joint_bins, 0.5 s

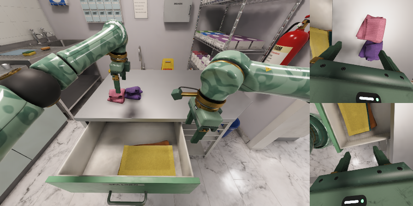R joints 116 42 -87 123 -112 106 -42, 441 -128 918, 1 11 -99, 100 0 1, 66. L joints 111 12 -74 48 125 -138 -4, 685 168 963, 6 14 -99, 100 0 6, 108. Torso joints 180. Base. Head 0 40. Camera 227 0 1221, 77 0 -64, 0 -100 0

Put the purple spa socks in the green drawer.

128 128 128 128 128 128 128 152 128 127 128 127 127 128 127 250 128 158 115 128 128 128
